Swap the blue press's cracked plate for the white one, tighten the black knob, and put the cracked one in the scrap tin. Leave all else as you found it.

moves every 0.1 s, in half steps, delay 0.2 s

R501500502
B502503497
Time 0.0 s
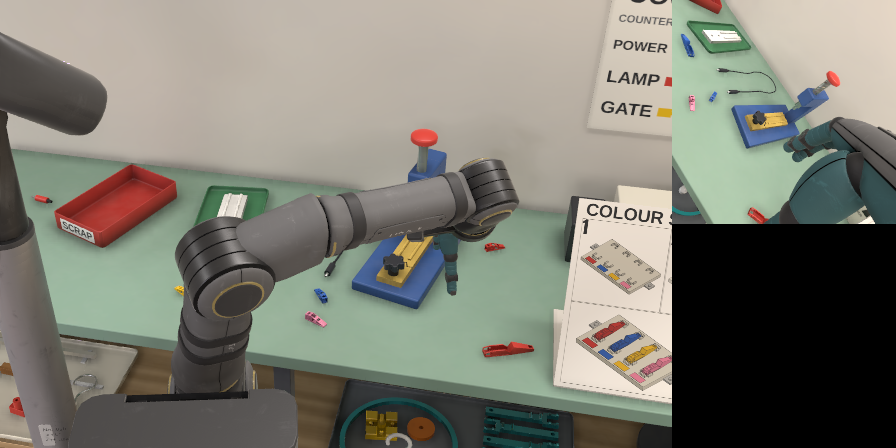C535 R539682488500600500494500600081t513490603i518589604m503590605e472640431

B508512489
B517525478
B526536468
B532545460
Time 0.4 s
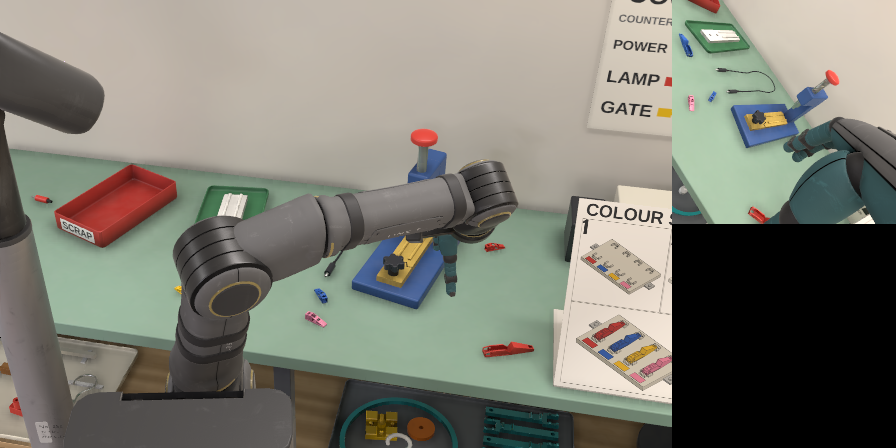C535 R538682488500600500496500600081t513490603i518589604m503590605e470640432

B536550454
B538553452
B538551453
B534547457
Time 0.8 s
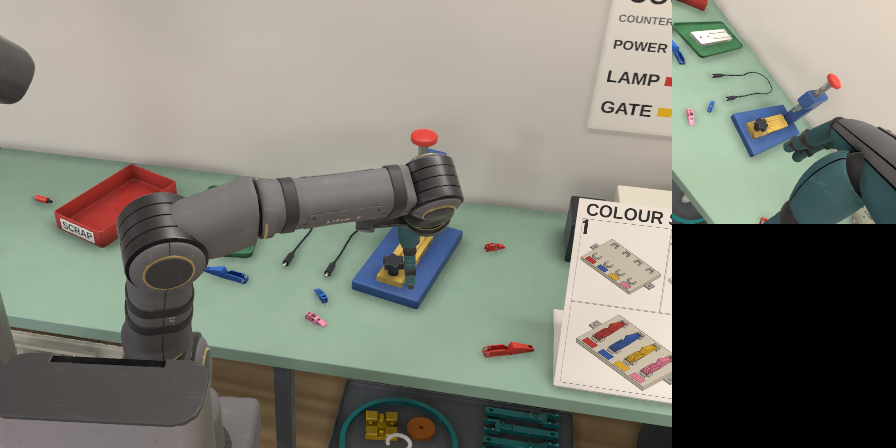C535 R525682492500600500507500600081t513490603i518589604m503590605e453640442

B528538464
B520528474
B511516486
hold
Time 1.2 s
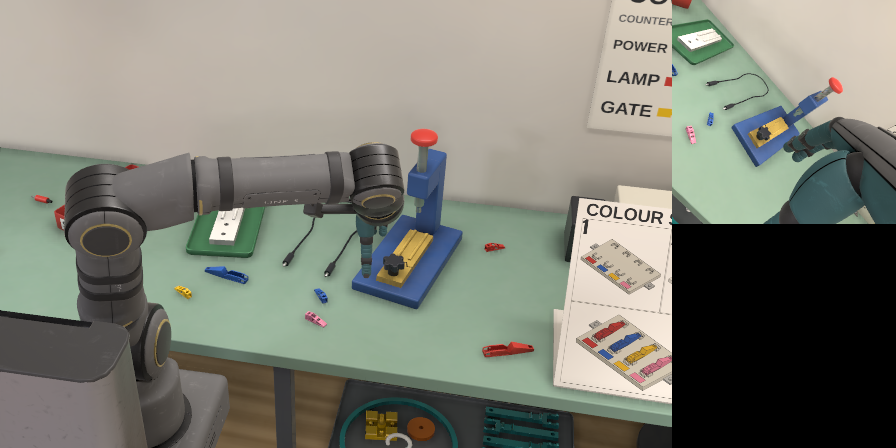C535 R513682497500600500518500598081t513490603i518589604m503590605e436640456

hold
hold
hold
R499500504
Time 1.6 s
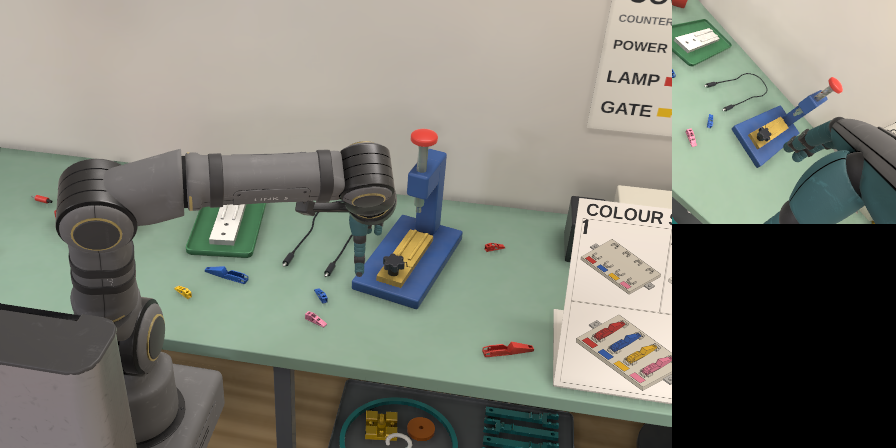C535 R512682497500600500520500598081t513490603i518589604m503590605e432640459

R503508514500508500500t500506501i500494501m500494500
R508520529500518500500t500511501i500489501m500488500
R515540556500534500500t500507501i500494501m500489500
R522556581500548500500t500505500i500496500m500495500
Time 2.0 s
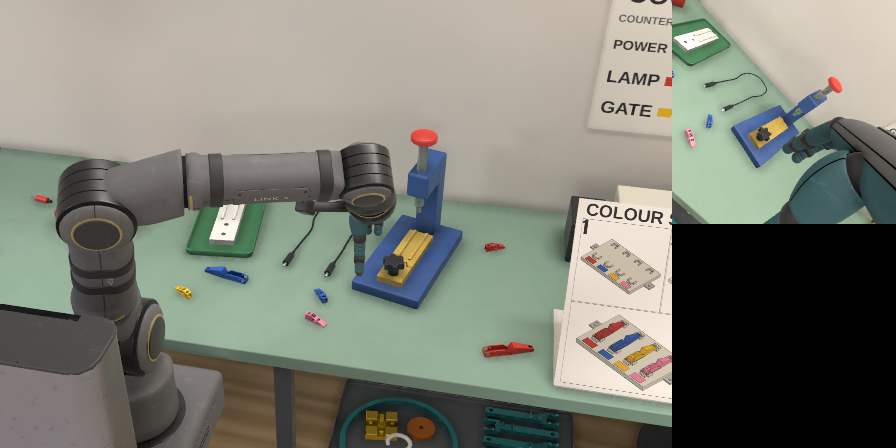C535 R512683498500600500522500598080t513493604i518585605m503586605e432640459

R528574605500564500500t500504500i500498500
R532584620500574500500t501519501i500488501m500495500
R535592630499580498500t500502500i500498500m500498500
R534594632499582498500t500511500i500493500m500495500
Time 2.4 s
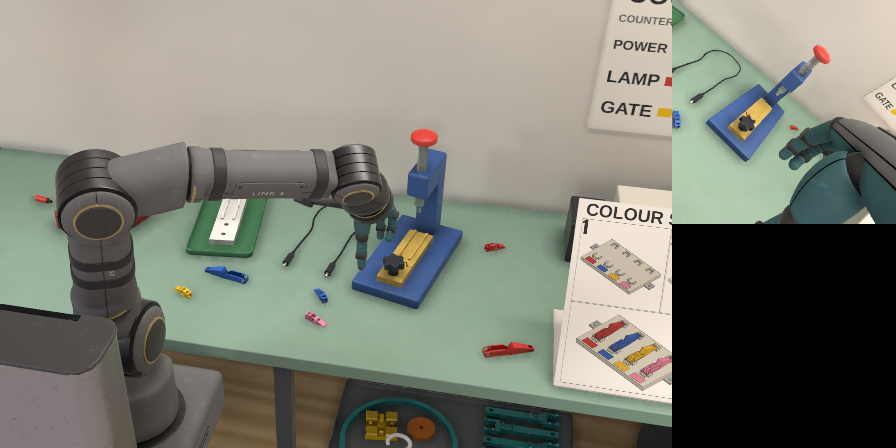C535 R515692511499600500548500587064t513502605i518578606m503578605e431639463

R534594632501582497500t500493499i500504499m500501500
R533592630501582497500t500494499
R532590629501578497500
R531586625501574497500e513556671
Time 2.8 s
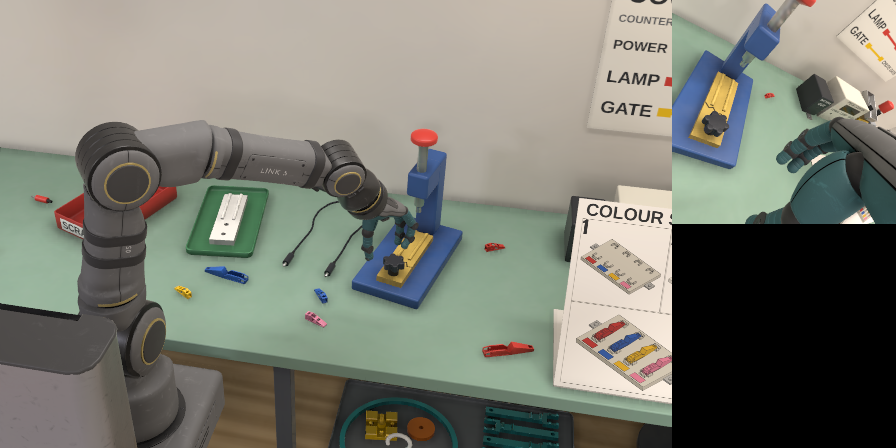C535 R521708533499600499583501555054t513508605i518574606m503575605e434638478

R530576610501566497500
R525564595501558496500t500499500
R518548570501544496500
R513534549501530497500
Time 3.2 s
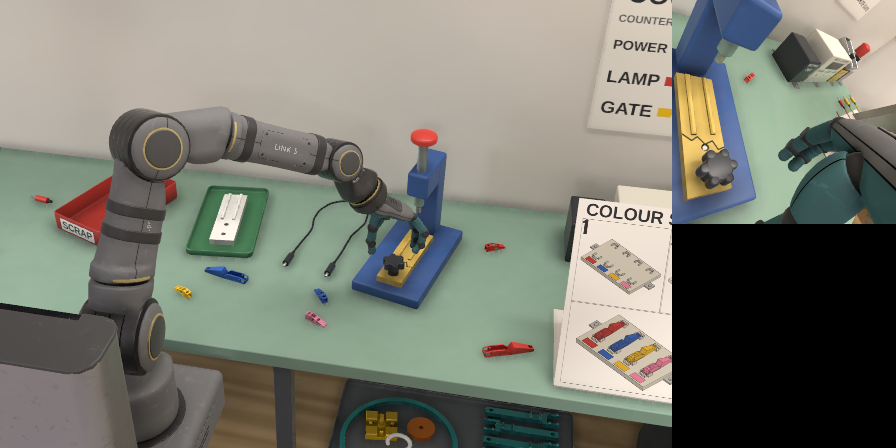C535 R526722553499600500599502517062t513502604i518577605m503576605e438646505

R507518525501516497500
hold
hold
R500500500500500500500
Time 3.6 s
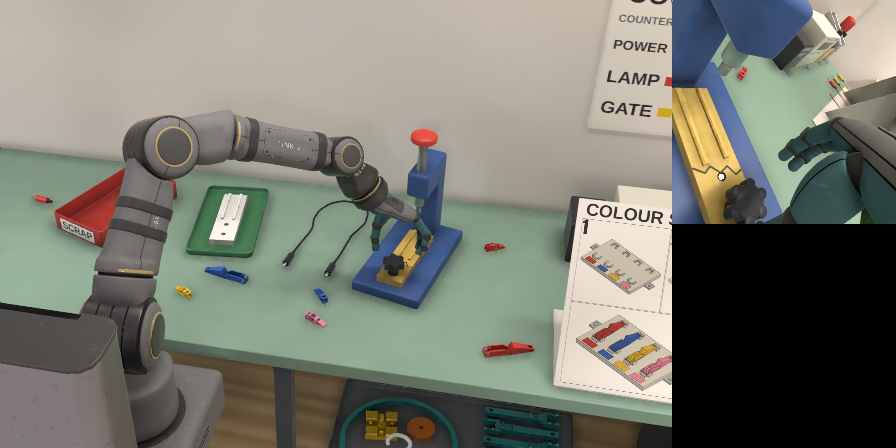C535 R528728561500600500600500499062t513502604i518577605m503576605e439656519

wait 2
R505504507
R512510515
R519522525
R524528527
R522532522
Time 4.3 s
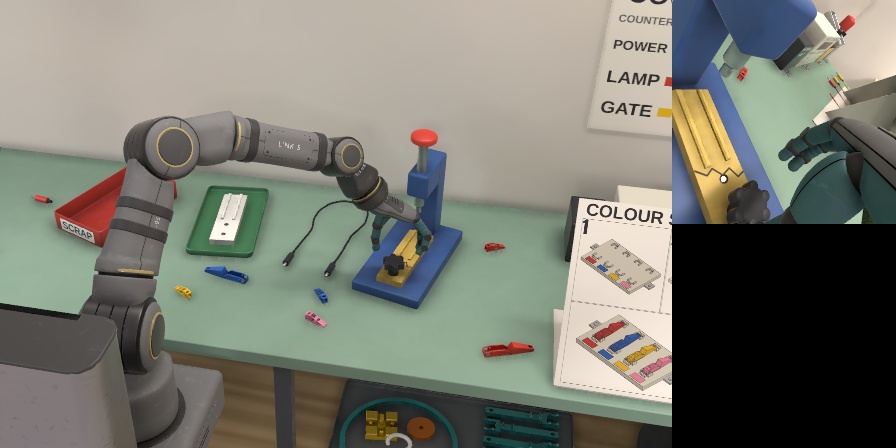C535 R529729562500600500600500499062t513502604i518577605m503576605e439657520

R517530513
R510526505
R506520500
R506512494
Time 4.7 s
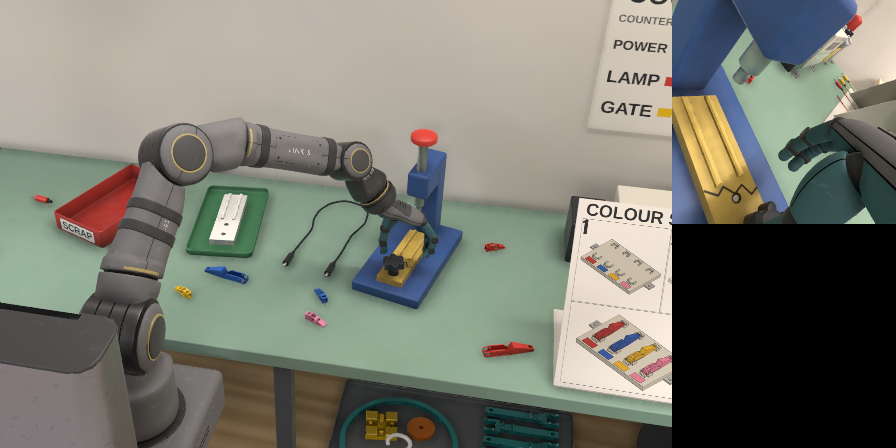C535 R532734565500600500600500499062t513502604i518577605m503576605e443662524

R507504489
R502500487
R497498484
R492500477t498501500
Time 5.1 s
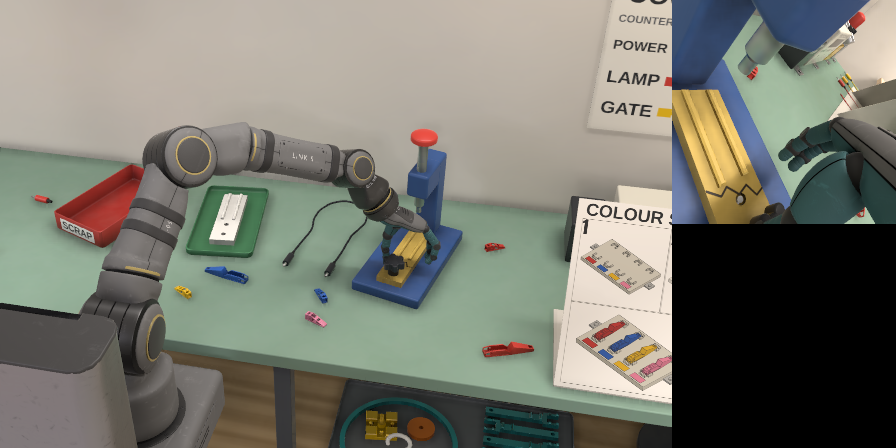C535 R533736565500600500600500499063t513502604i518577605m503576605e444663524

R495500472
R501500466t495501500
R512498466t493502500
R522498471
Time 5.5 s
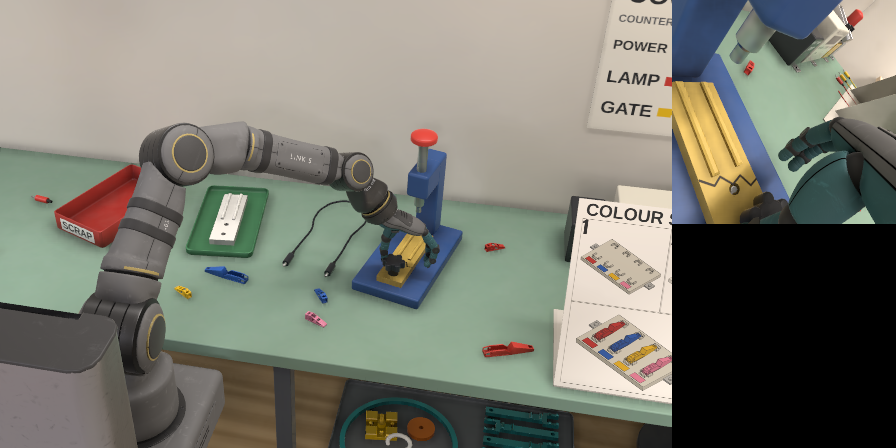C535 R532736562500600500600500498063t517501604i518577605m503576605e443661523

R529498481t492506501
R536498494t494509501
R535498505t497511501
R529498517t501512501
